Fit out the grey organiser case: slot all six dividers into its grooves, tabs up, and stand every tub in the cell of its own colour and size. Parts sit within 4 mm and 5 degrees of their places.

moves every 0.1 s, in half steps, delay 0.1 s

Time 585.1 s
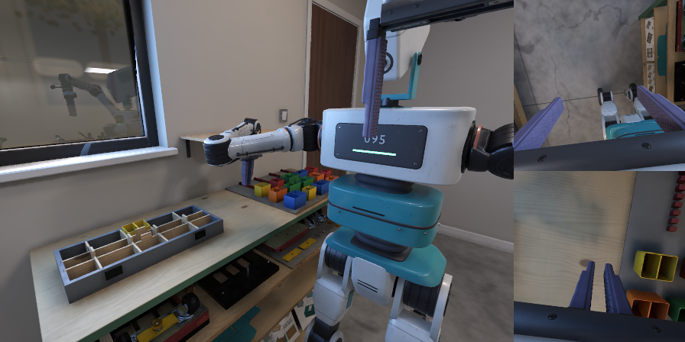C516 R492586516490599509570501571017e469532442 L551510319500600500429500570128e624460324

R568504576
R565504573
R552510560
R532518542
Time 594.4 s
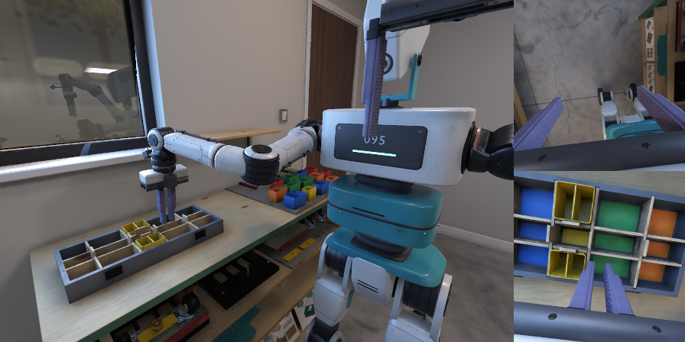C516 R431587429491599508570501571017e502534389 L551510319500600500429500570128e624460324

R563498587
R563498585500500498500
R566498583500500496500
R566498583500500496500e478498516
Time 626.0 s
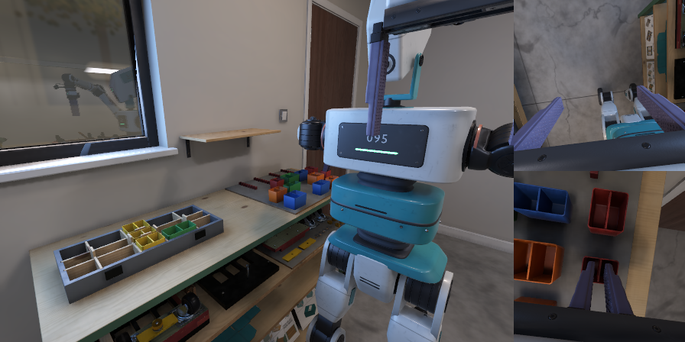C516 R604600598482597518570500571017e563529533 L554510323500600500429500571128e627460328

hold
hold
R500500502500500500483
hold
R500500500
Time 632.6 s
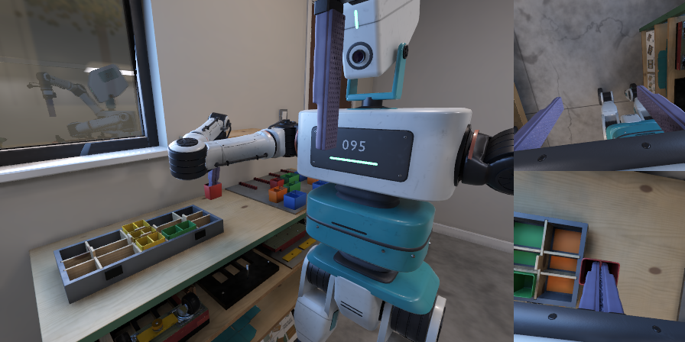C516 R449578467482597518570499571002e463530384 L530511298500600500429500570128e603460303

R422500423498502502500
R422500423
R424500424500500502500
R424500424e533516475
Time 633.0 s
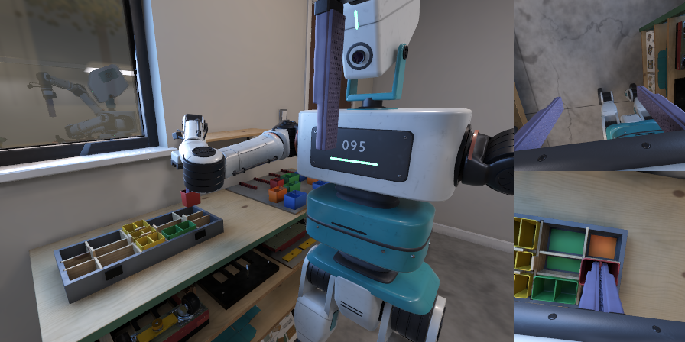C516 R432578450482597519570500571002e474533373 L530510298500600500429500570128e603460303

R424500422e524516484
R424502422
R424502422
R424500422
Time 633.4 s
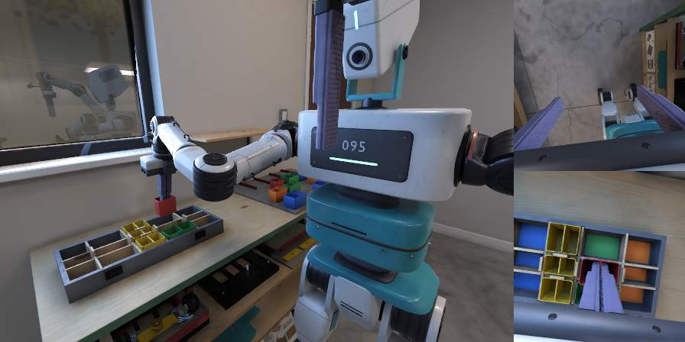C516 R415578432482597519571499571002e478535370 L530510298500600500429500570128e603460303

R426500420
R426500420
R424500422
R424502422
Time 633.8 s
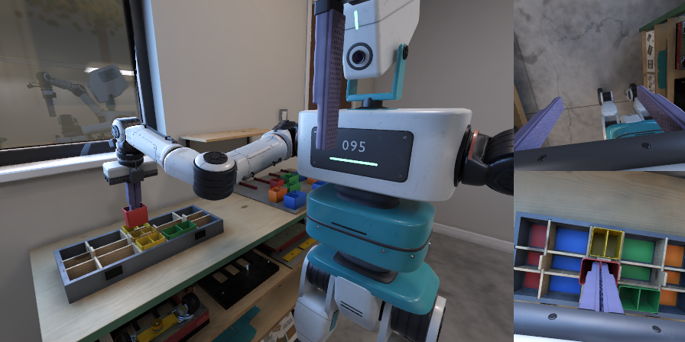C516 R401578417482597519571499571002e477534371 L530510298500600500429500570128e603460303

R426502422
R426500420e467476525
R428500422e462476532
R435506431e460478538
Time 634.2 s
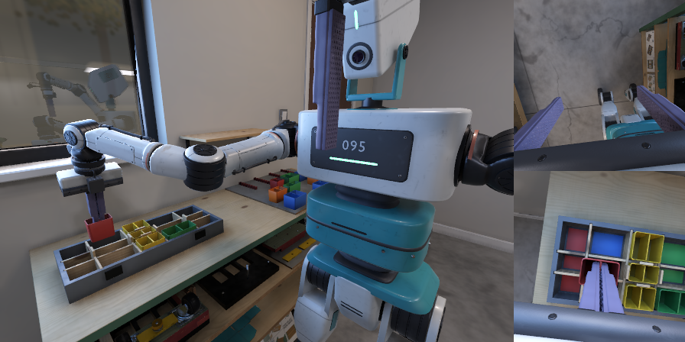C516 R383579397482597519571499571002e470530377 L530511298500600500429500570128e603460303

R453516453
R473522473
R487518491
hold
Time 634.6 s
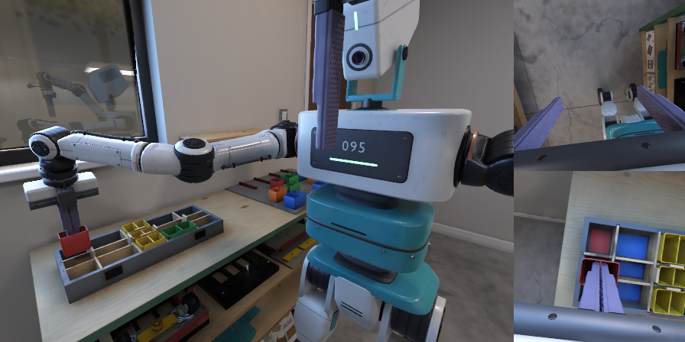C516 R378583391482597518570500571002e465529382 L530510298500600500429500570128e603461303

hold
R500498500
hold
R498502502498500500500
R498504504496500498500
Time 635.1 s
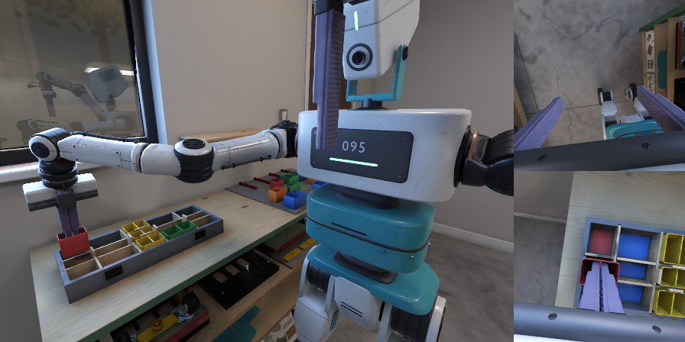C516 R377583392482597517570501571002e465529382 L530510298500600500429500570128e603461303

R498504504
R498506502
R500514500
R500520500
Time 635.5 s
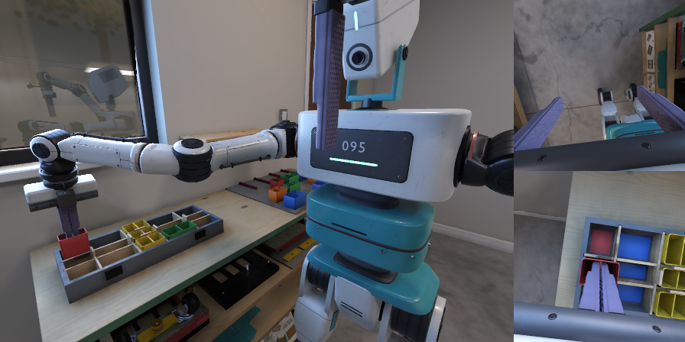C516 R377585392482597516570501571002e464529383 L530511298500600500429500570128e603461303

R500522498
R502526500
R500528500
R500530500
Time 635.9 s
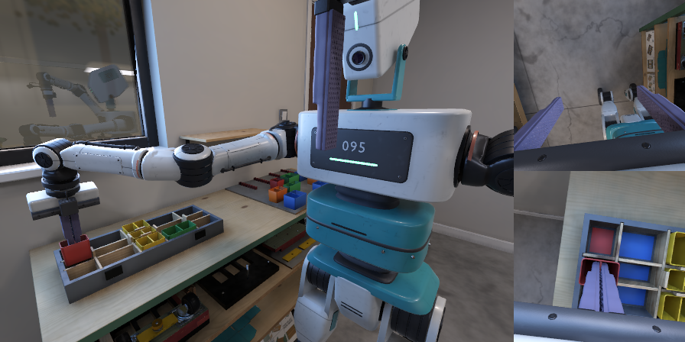C516 R377590392482597517570501571002e464532383 L530510298500600500429500570128e603461303

R500534500
R500536500
R500534500
R500530500
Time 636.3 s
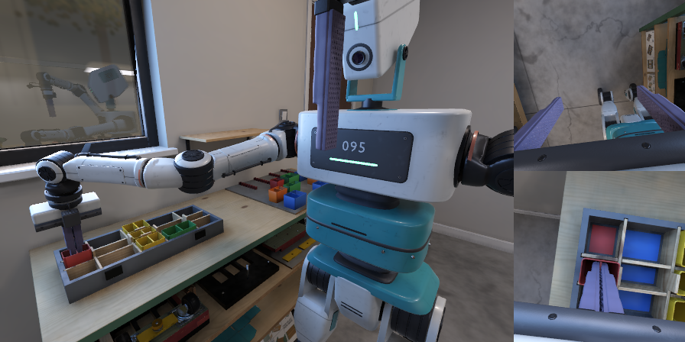C516 R377598392482597517570501571002e464536384 L530510298500600500429500570128e603461303

R500516500
hold
R500500500
hold
R500500500500500500511
hold
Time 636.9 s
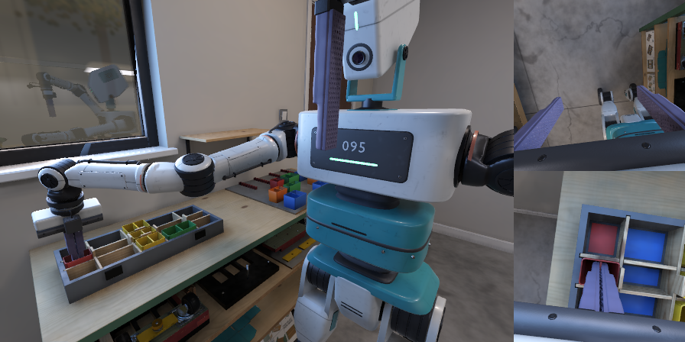C516 R377600392482597517570501571002e464537384 L530510298500600500429500570128e603461303

hold
hold
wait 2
R500498498
R502482496
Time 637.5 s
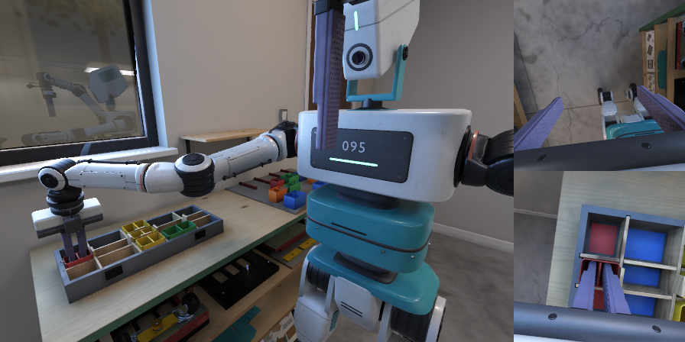C516 R377600392482597517570501571013e464537384 L530510298500600500429500570128e603461303

R507464495
R515446495
R524440501e521472472
R538456520498500498500
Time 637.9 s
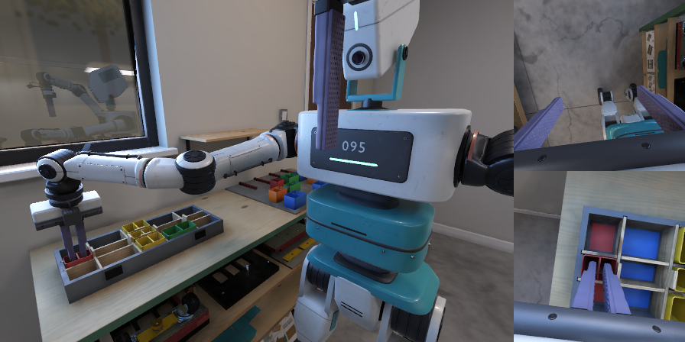C516 R380591391482597516570501571013e467533379 L530510298500600500429500570128e603460303

R552480544498500498504
R564496561498500496500
R573498568498500496500
R577498572498500496500e535508473
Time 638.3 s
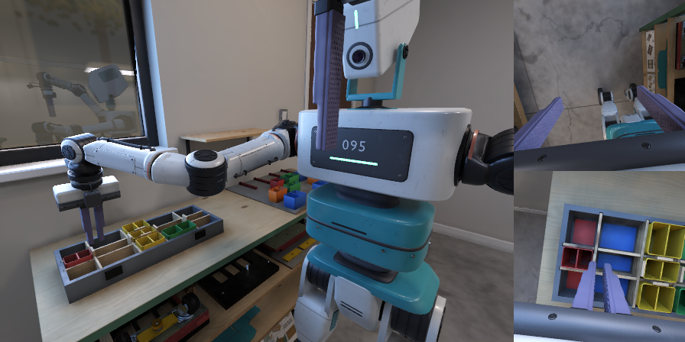C516 R394587403483598514570502571017e476535372 L530511298500600500429500570128e603460303

R579498575498500496500
R578498577
R576498576499500494500
R577498574
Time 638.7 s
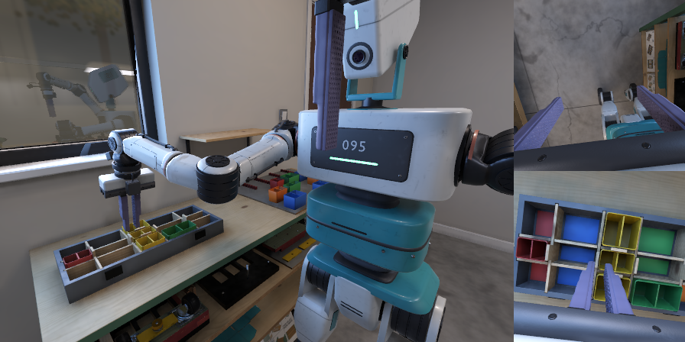C516 R409586417485598512570502571017e480536369 L530511298500600500429500570128e603460303

R576500576498502496500
R576500576499502494500e491500505
R576500576
R576500576498500496500
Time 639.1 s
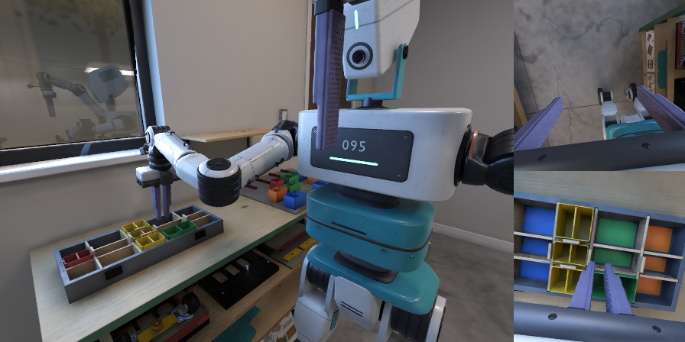C516 R428586436488599510570501571017e479537370 L530510298500600500429500570128e603460303

R576498576498500496500
R574498576498500496500
R574500576498500496500e453490541
R574500576498500496500e449466543
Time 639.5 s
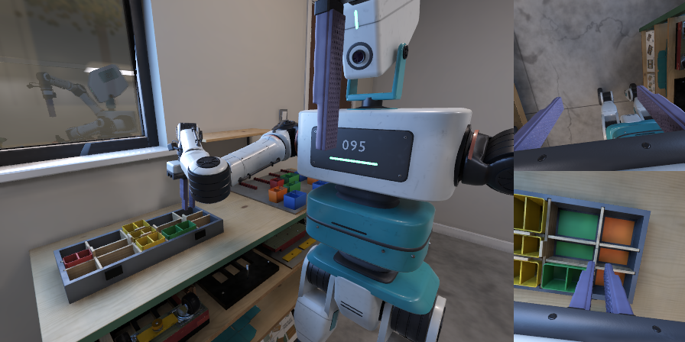C516 R445585453490599508570502571017e471536377 L530511298500600500429500570128e603460303

R575500574499500494500e446464553
R577500572499500494500
R581502571498500496500
R581502567498500496500
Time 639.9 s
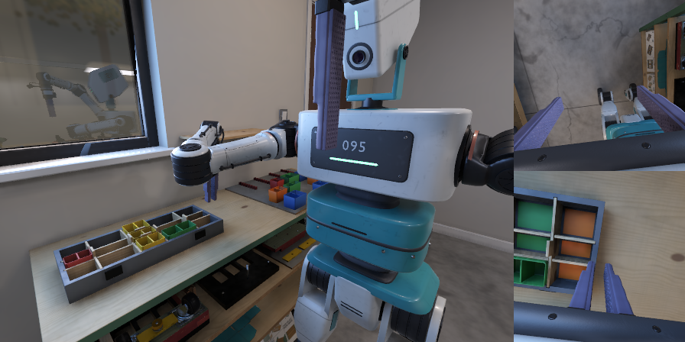C516 R462586469492600506570501571017e458531391 L530510298500600500429500570128e603460303

R584500563498500496500
R588500560498500496500
R591502556
R593502552498500496500e474498616
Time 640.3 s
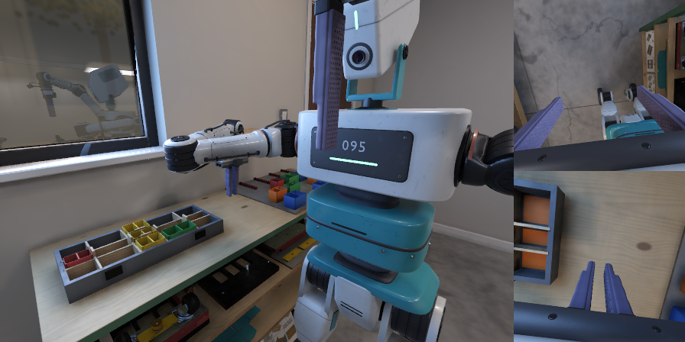C516 R482586482494600504570501571017e449528414 L530510298500600500429500570128e603460303

R596502546e485500623
R598502542498500496500
R600502541498500496500
R601502535498500496500
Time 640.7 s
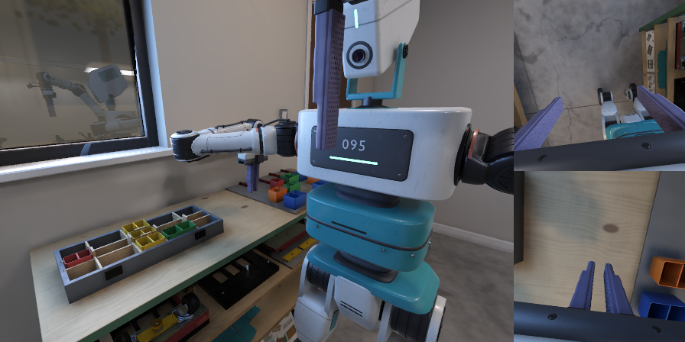C516 R503586492496600502570501571017e447527443 L530511298500600500429500570128e603460303

R601502531498500496500
R604504527
R604504523498500496500
R601504519
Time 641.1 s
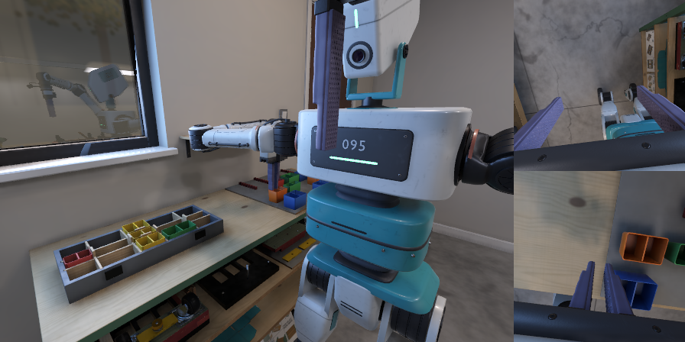C516 R526587497498600501570501571017e457524471 L530510298500600500429500570128e603460303

R593506514
R567514509500500496500
R540520506
R516514502
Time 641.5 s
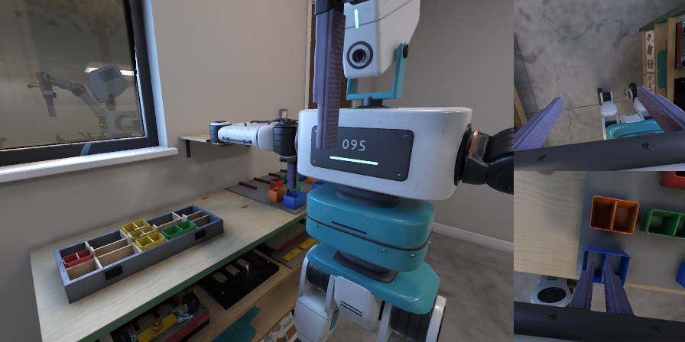C516 R541590500499600500570501571017e468524485 L530510298500600500429500570128e603460303

R504504500
hold
hold
hold
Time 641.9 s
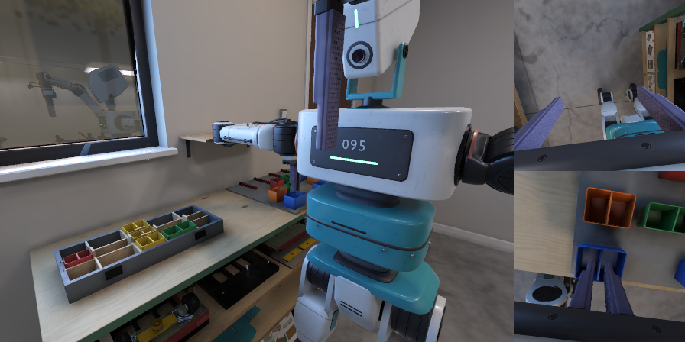C516 R542591500500600500570500571017e468524485 L530510298500600500429500570128e603460303

R500510502
R500522504
R500530502
R500534500
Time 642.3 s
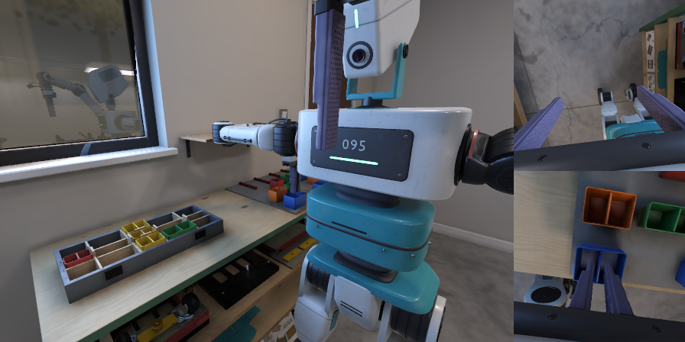C516 R542595500500600500570500571017e468524486 L530510298500600500429500570128e603460303

R500532500
R500526500
R500514500
hold
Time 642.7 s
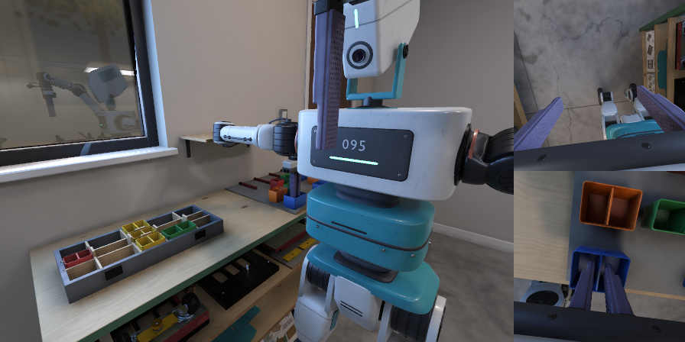C516 R542600500500600500570500571017e469524486 L530510298500600500429500570128e603460303

hold
R500500500500500500483
hold
hold
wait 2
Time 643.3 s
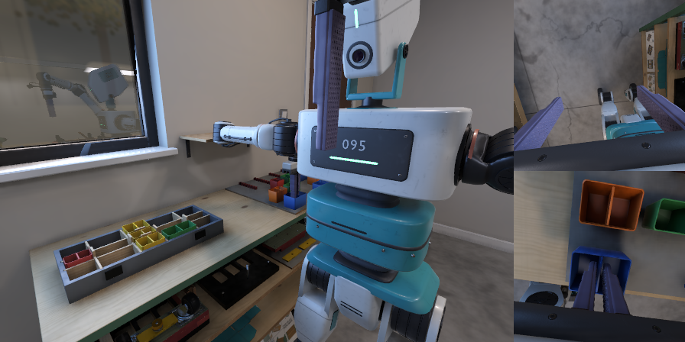C516 R542600500500600500570500571002e469524486 L530510298500600500429500570128e603460303

hold
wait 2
R500480500
R500460500
R498440500
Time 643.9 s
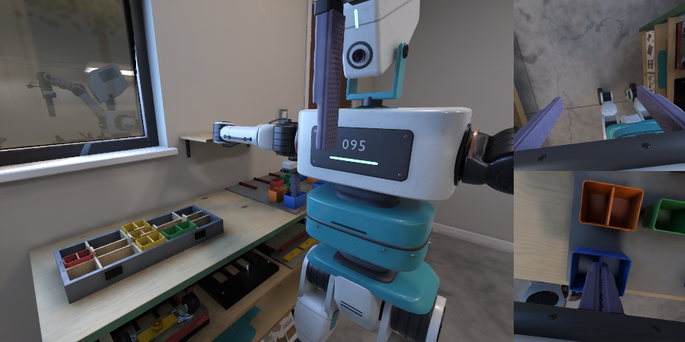C516 R542596500500600500570500571002e468524485 L530510298500600500429500570128e603460303

R494424499
R479430494
R459446488
R434468481
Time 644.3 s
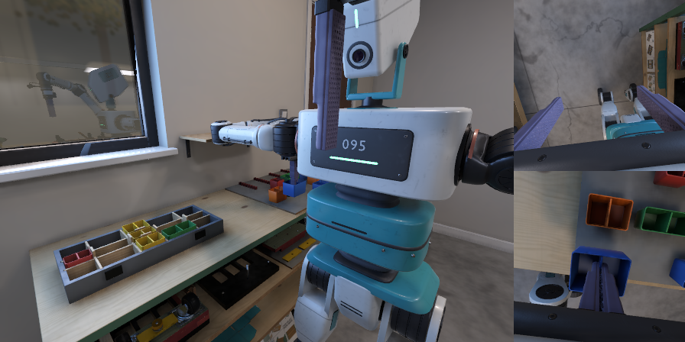C516 R537581499500600501570499571002e464524481 L530510298500600500429500570128e603460303

R414488475e441520413
R405496470
R401496467e444514382
R399496463498500502500e453484370
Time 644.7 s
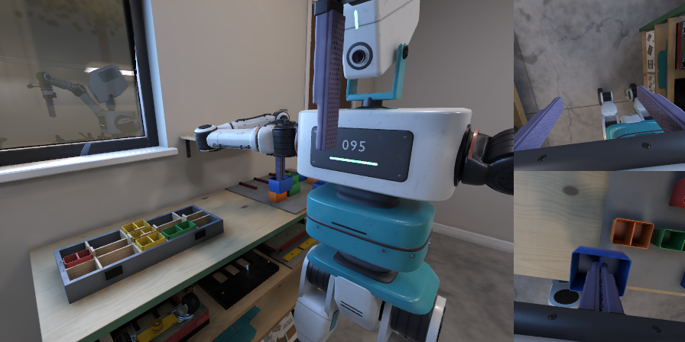C516 R520579494501600501570499571002e451528458 L530510298500600500429500570128e603460303

R401498462e468468362
R401496462e481468359
R402496460e496482365
R402496456e510480368
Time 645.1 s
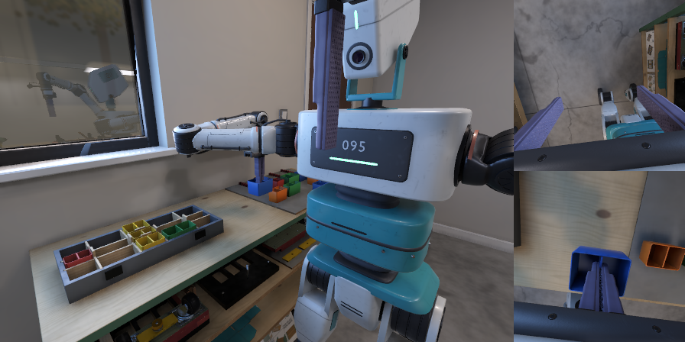C516 R495579484501600500570500571002e447522427 L530510298500600500429500570128e603460303

R404496454e521476378
R406498452
R407498450
R407498446
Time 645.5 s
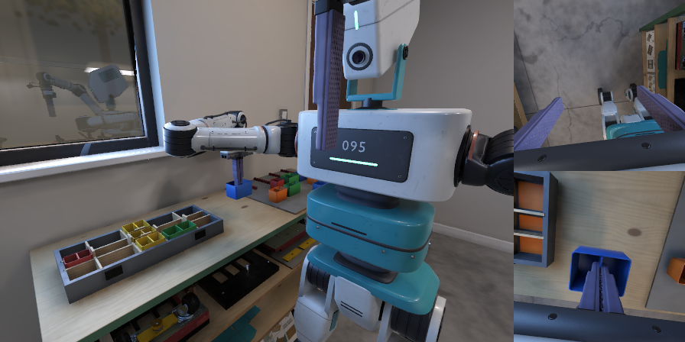C516 R474578473501600500570499571002e453521402 L530510298500600500429500570128e603461303

R409498444e540482422
R412498442e542476430
R412498442
R412500442
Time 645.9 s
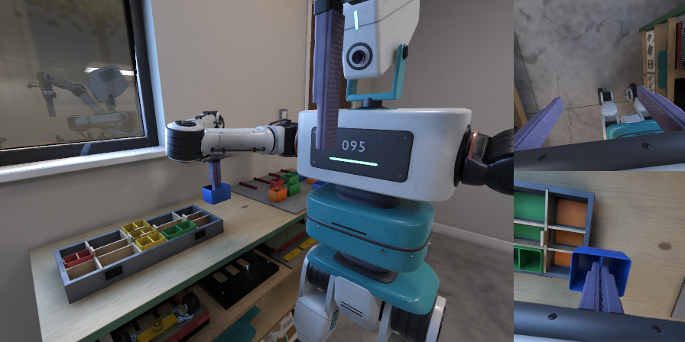C516 R454578461501600500570499571002e461519386 L530511298500600500429500570128e603461303

R410500442
R412500442
R411500444
R409502444
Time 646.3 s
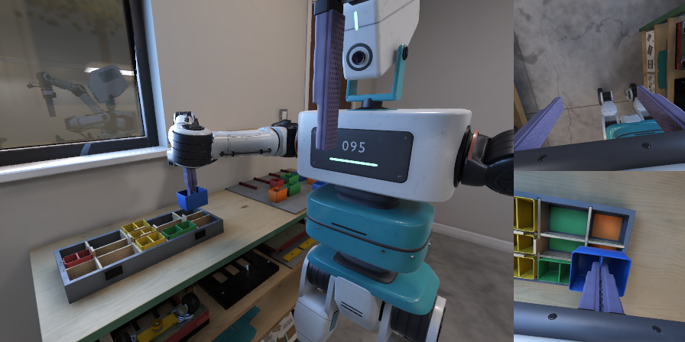C516 R434578448501600500570499571002e466521381 L530510298500600500429500570128e603461303

R409502446
R409500446
R411500446
R409502448
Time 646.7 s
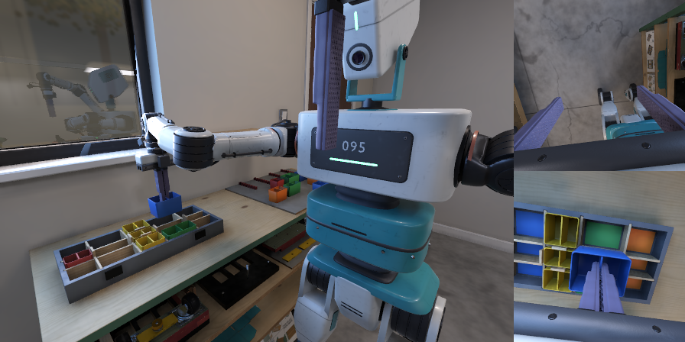C516 R416578437501600500570499571002e465521382 L530510298500600500429500570128e603461303

R409504448e481490524
R407504448
R407500450500500504500
R412502455
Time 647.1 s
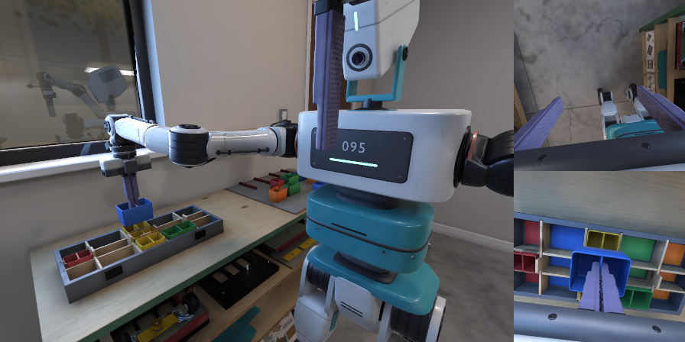C516 R394579423501600500570499571002e459520389 L530510298500600500429500570128e603461303

R422508462
R446518476
R473526489
R488518499
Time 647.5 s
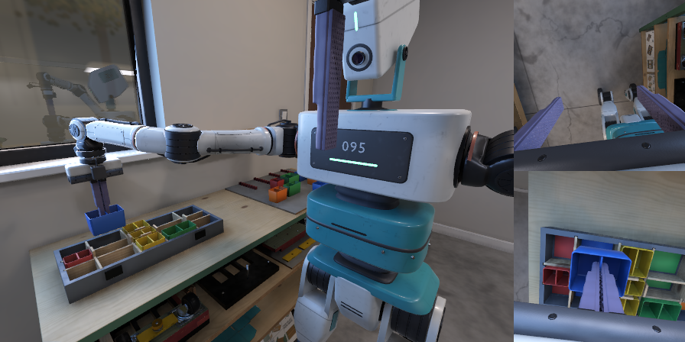C516 R382582417500600500570500571002e454522398 L530510298500600500429500570128e603461303

hold
hold
hold
hold
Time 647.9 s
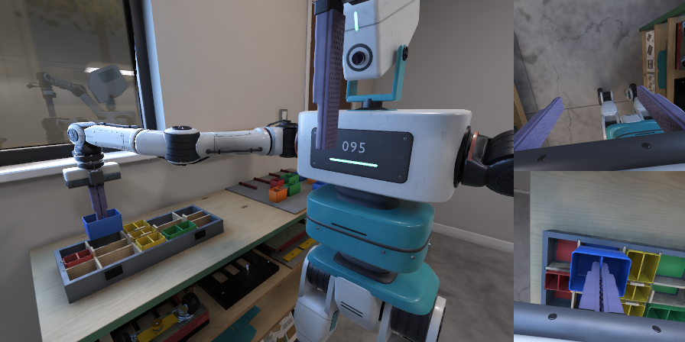C516 R381583417500600500570500571002e454522398 L530510298500600500429500570128e603461303

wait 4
R502502500
R502508500
R502516500
R500522500
R500524500
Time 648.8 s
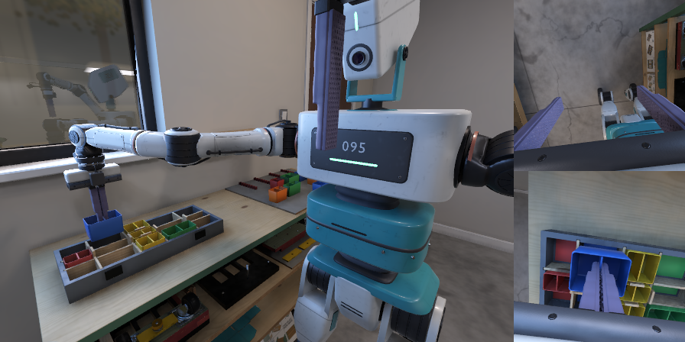C516 R382586417500600500570500571002e454524397 L530510298500600500429500570128e603461303

R500524500
R500526500
R500530500
R500534500e500510500
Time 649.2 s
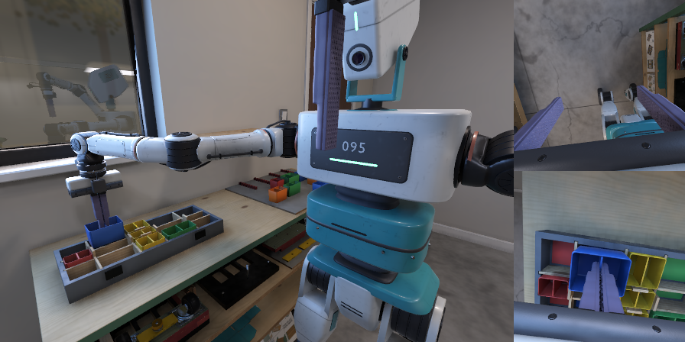C516 R382591417500600500570500571002e455527397 L530510298500600500429500570128e603461303

R500536500
R500534500
R500530500
R500516500
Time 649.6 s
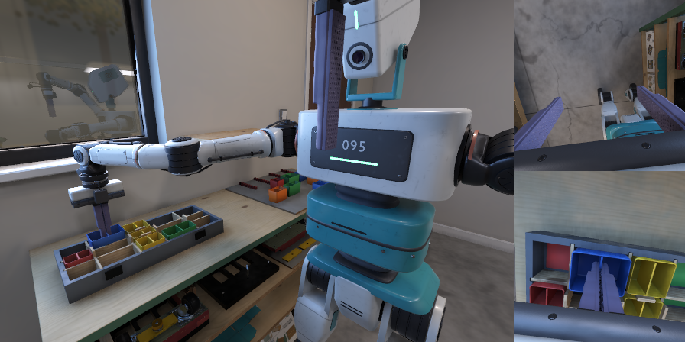C516 R382600417500600500570500571002e455530398 L530511298500600500429500570128e603460303

hold
R500500500
hold
R500500500500500500511
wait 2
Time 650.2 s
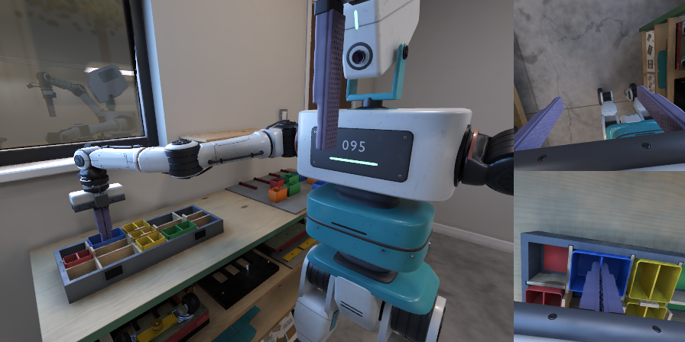C516 R382601417500600500570500571002e455531398 L530510298500600500429500570128e603460303

hold
R500496500
R500482500
R502464502
